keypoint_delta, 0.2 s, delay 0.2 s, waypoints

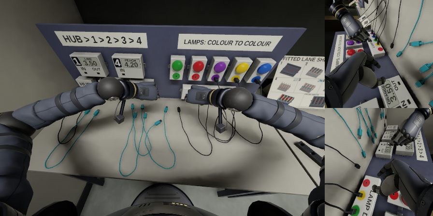R 151 367 390, 16 67 72, -98 0 21, 18, tips 15 23 125, 15 70 125, 6 44 74, -10 40 66, -21 39 59. L -57 353 402, 0 65 76, -100 -5 4, 18, tips 15 -24 125, 15 -70 126, 7 -43 74, -10 -40 66, -22 -39 60. Base. Head 0 48. Camera 1325, 0 74 67, 100 0 0

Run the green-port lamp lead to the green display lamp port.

R435572517507499497517499499t500500500i500500500m500500500r500500500l500500499 L416445493502503498511502496t501500500i500499500m500500500r500500500l500500500 B500500500
